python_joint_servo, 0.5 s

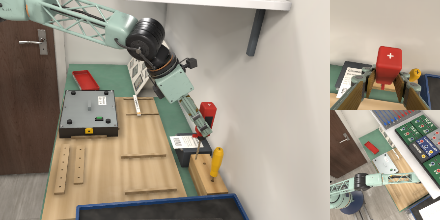R joints 25 54 45 20 49 -34, 1162 -424 226, 59 1 -80, 2 -100 0, 41. Torso joints 31. Base. Camera 835 -1203 739, 22 84 -49, 98 -19 10
arm.servo_j([0.430, 0.940, 0.783, 0.343, 0.859, -0.598])
arm.gripper.move(0.041)
torso.move(0.031)
base.move(0.000, 0.000, 0.000)

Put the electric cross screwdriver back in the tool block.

arm.servo_j([0.426, 0.975, 0.730, 0.346, 0.828, -0.576])
arm.gripper.move(0.032)
